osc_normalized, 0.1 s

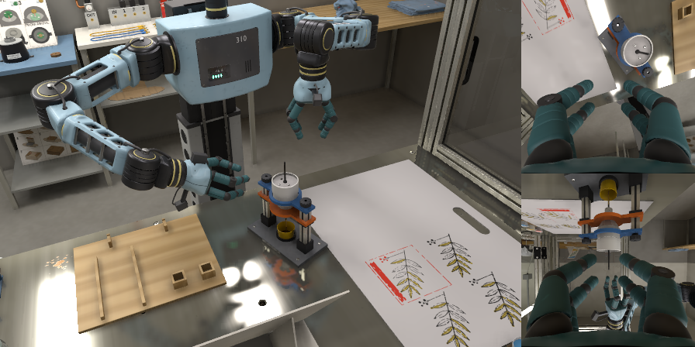R 494 -179 236, 9 90 -42, -100 10 -1, 30, tips 19 -23 131, 19 23 131, -19 23 131, -19 -23 131. L 489 27 302, 1 -1 -100, -48 -88 0, 40, tips 18 28 131, 19 -28 131, -19 -28 131, -19 28 131. Base. Camera 1208 -498 794, -72 39 -57, 49 87 -4

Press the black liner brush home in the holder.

[0.000, 0.000, 0.000, 0.000, 0.000, 0.000, 0.47, 0.000, 0.000, 0.000, 0.000, 0.000, 0.000, 0.000, 0.000, 0.000, 0.000, 0.000, 0.000, -0.002, 0.007, 0.001, 0.000, 0.000, 0.000, 0.29, 0.000, 0.000, 0.000, 0.000, 0.000, 0.000, 0.000, 0.000, 0.000, 0.000, 0.000, 0.000, 0.000, 0.000, 0.000]
